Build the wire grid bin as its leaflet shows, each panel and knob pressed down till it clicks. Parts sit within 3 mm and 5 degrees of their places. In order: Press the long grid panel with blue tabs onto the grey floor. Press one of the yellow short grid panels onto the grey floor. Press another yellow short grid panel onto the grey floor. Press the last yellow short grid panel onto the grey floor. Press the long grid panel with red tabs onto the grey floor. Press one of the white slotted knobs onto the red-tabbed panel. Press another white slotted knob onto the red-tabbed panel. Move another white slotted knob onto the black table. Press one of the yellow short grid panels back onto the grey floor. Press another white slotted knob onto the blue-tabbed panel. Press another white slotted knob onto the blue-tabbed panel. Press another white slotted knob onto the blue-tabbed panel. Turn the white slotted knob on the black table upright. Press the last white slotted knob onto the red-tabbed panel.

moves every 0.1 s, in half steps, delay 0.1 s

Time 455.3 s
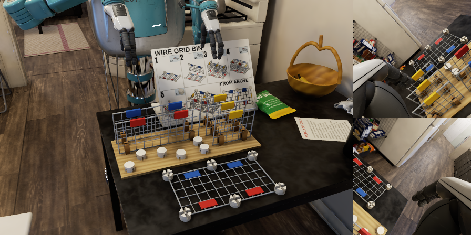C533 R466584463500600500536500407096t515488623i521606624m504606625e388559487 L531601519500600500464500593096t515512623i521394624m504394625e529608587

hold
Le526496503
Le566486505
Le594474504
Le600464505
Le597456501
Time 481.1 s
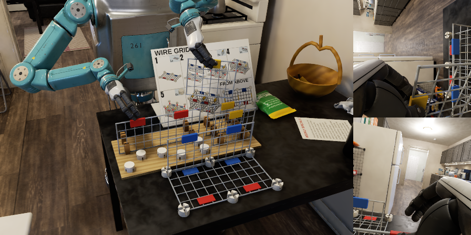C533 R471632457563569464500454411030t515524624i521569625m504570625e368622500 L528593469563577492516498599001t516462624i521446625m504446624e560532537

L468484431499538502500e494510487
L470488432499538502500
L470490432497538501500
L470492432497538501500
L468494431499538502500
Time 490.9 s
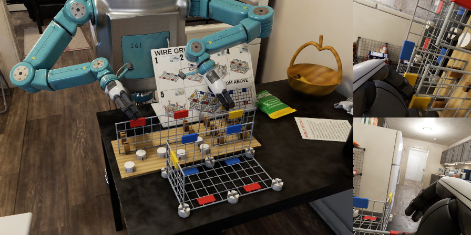C533 R471632457563569464500454411030t515524624i521569625m504570625e368622500 L546639484550586509470508595006t515466625i522445627m505445626e578580536

Lt502483494i498512495m500505497
Lt504467484i498521489m500510494
Lt506457474i498528483m500514491
Lt506459476
Lt507459476i498530483m503515492
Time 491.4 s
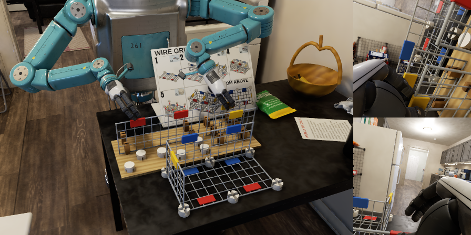C533 R471632457563569464500454411030t515524624i521569625m504570625e368622500 L546639485550586509470507595001t514463624i520447625m501446625e578580536

hold
Lt507459476i498529484
Lt508459476
hold
hold
Lt508459476
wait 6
L500474500
L500450500e502468501
L500432500
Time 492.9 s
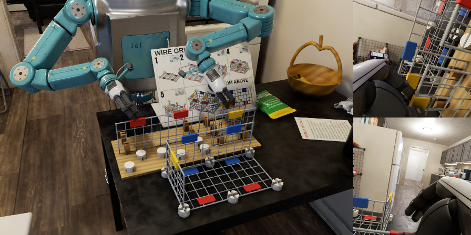C533 R471632457563569464500454411030t515524624i521569625m504570625e368622500 L547635484550586509470508595001t515463624i521447626m501447625e578579536

L498422499
L498408493500504500500
L496398488500510500500e503444510
L494400475501520498500e502442511
L493410461503530499500e503454514
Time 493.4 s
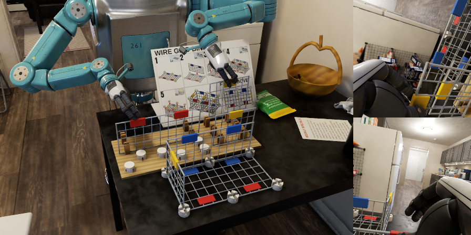C533 R471632457563569464500454411030t515524624i521569625m504570625e368622500 L546613482550586506475508596001t516463624i521447626m501448624e580567538

L494426453502536501500e507466517
L492440450500538500500e507478515
L492454450500538500500e506484513
L492460450500538500500
L492464452499540502500
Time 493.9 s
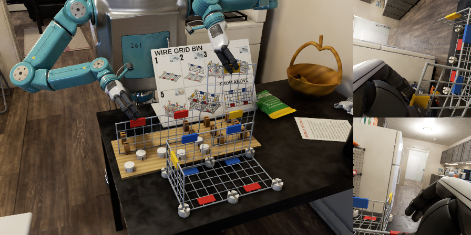C533 R471632457563569464500454411030t515524624i521569625m504570625e368622500 L544596469550586491507506600001t516463624i521447626m501448624e580558542

L492470452499540502500
L492474450500538500500
L492478450498538499500
L492480450498540499500
L494482451500540500500
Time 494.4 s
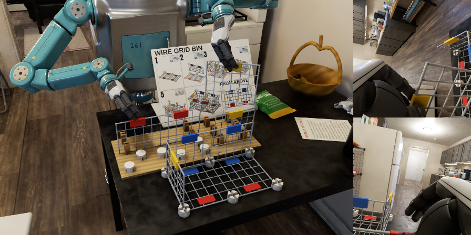C533 R471632457563569464500454411030t515524624i521569625m504570625e368622501 L542589456544586474541506591001t516463624i521447626m501448624e581558542

L494486451500538500500
L492488450500538500500
L492492450500540500500
L495494449500540500500
L494500451498538499500
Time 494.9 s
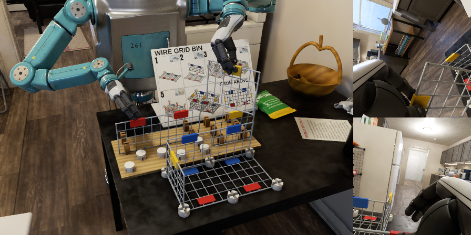C533 R471632457563569464500454411030t515524624i521569625m504570625e368622500 L540586442532587462570506571001t516463624i521447626m501448624e578560538

L494502451498538499500
L495510449500538500500
L495516449500538500500
L494532451499536497500
L496548458499532497500
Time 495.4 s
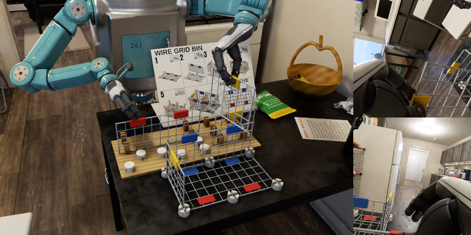C533 R471632457563569464500454411030t515524624i521569625m504570625e368622500 L538588429517587453590506544001t516463624i521447626m501448624e568565527

L497576473498522499500
L500598487e498548495
L503610497e512554507
R500500500 L502612501e510558508
L499612502e503558503
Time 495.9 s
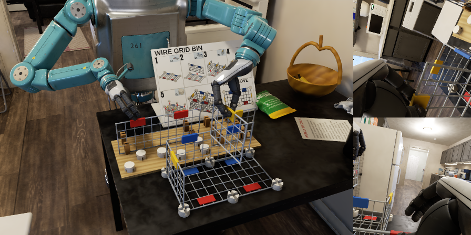C533 R471632457563569464500454411030t515524624i521569625m504570625e368622500 L537611424511586451595506532001t516463624i521447626m501448624e562576522

L500606500
L502588501
L500562500
L500532500
hold
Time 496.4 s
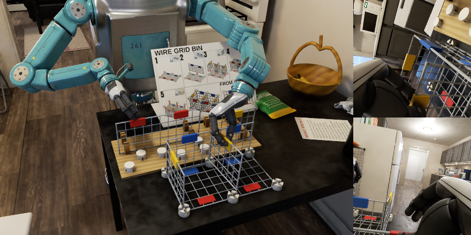C533 R471632457563569464500454411030t515524624i521569625m504570625e368622500 L537634424511586451595506532001t516463624i521447626m501448624e561589523

hold
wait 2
L500500500501502498500
L499500502503506499500
L499502502503508499500
L499502502503510499500
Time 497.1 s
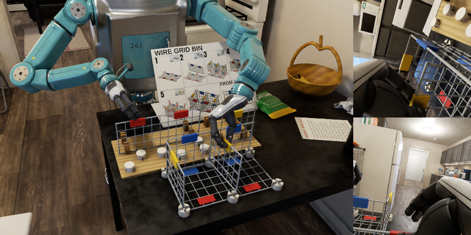C533 R471632457563569464500454411030t515524624i521569625m504570625e368622500 L537635424511587451595505530001t516463624i521447626m501448624e560589523

L499502502503512497500
L497502501503512497500
L499504502503510497500
L499506502
L499510502500502500500
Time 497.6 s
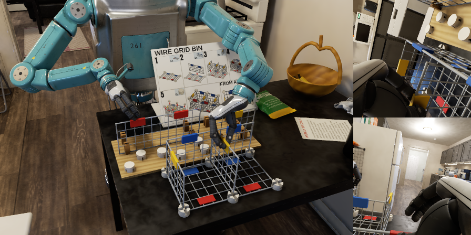C533 R471632457563569464500454411030t515524624i521569625m504570625e368622500 L537636425508588453598502521001t517463624i521447626m501448624e555588520

L499512502
L499512502
L500510500
L500510500
L500508500
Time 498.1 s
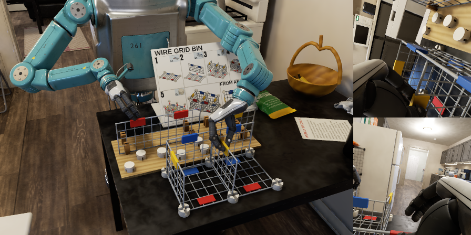C533 R471632457563569464500454411030t515524624i521569625m504570625e368622500 L537638425508588453598502520001t517463624i521447626m501448624e555590520

L499506502
L499508502
L500512500
L500516500
L501520503
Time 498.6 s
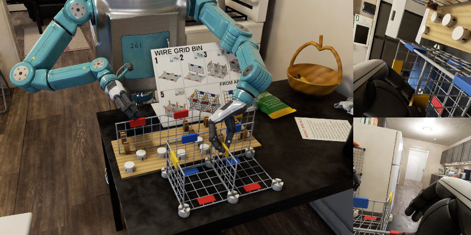C533 R471632457563569464500454411030t515524624i521569625m504570625e368622500 L537639425508587452598503520001t516463624i521447626m501448624e555590520

L503524503
L504528501
L502532501
L501502498500500500500
L503502499503500499500
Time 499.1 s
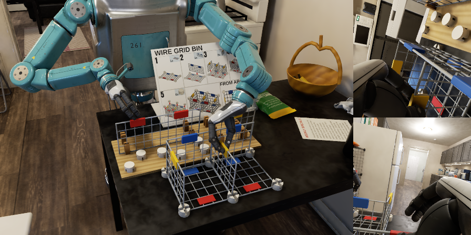C533 R470631458563569464500454411030t515524624i521569625m504570625e368622500 L536640425507587451598503520001t516463624i521447626m501448624e554591520

hold
hold
L500504500
hold
Lt507461478i498528485m504512493
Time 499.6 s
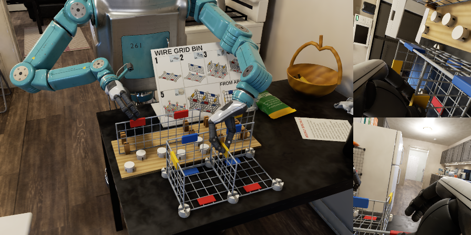C533 R471632457563569464500454411030t515524624i521569625m504570625e368622500 L537640425508587452598502520001t516463624i521447626m501448624e554591520

L499504502t503480492i499514494m502506497
L499502502t499500500i500500499m499500500
Lt499501500i500499500m497499500
L501500503t500501500i500498500m499499500
L501482503t500501499i500498500m499498499
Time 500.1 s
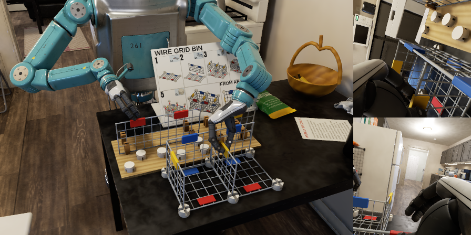C533 R471632457563569464500454411030t515524624i521569625m504570625e368622500 L537640425508587452598502520005t516466625i521445626m501446625e555591520

L500458500t501502499i500497499m499497499
L502446505500492500500t500508500i500490499m500490500
L505450517500482500500t499512501i500487500m501486501
L509464527501472498500t499508500
L510476531500464500500i500495500m502494500e563480542
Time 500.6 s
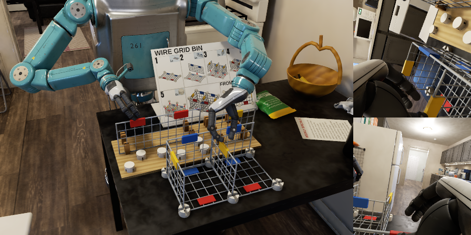C533 R471632457563569464500454411030t515524624i521569625m504570625e368622500 L538629427512587453596502528026t516474624i521433626m501435625e561588523

L507484534500462500500m502498500
L506490536500462500500
L509494535502462501500
L509496535502460501500
L509496533500460500500
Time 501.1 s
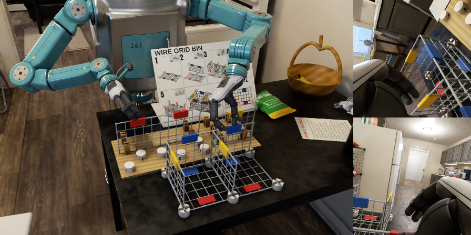C533 R471632457563569464500454411030t515524624i521569625m504570625e368622501 L540626437528587460581501559030t516476624i521431625m504431625e575582533

L509498533500460500500
L511500534502460501500
L511502534503460499500
L511502534503460499500
L509502533501460498500
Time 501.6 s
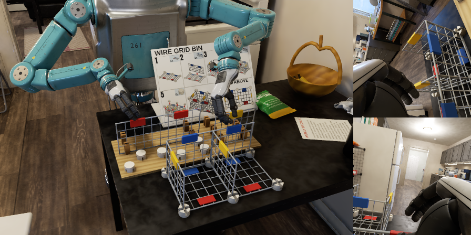C533 R471632457563569464500454411030t515524624i521569625m504570625e368622500 L544626446541587473555500584030t516476624i521431625m504431625e579581537

L510504531501460498500
L510506531503460499500
L509506533502462501500
L511506534502462501500e496498494
L512506532503460499500
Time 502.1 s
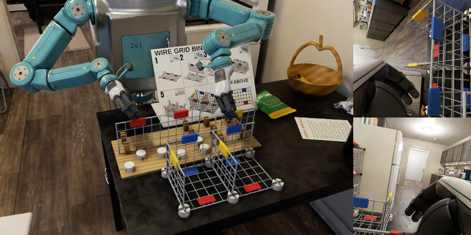C533 R471632457563569464500454411030t515524624i521569625m504570625e368622500 L546627455548587490522499597030t516476624i521431625m504431625e579582537

L512506532503460499500
L512510532503460499500
L514510533503462499500
L512510532501462498500
L512512532501462498500
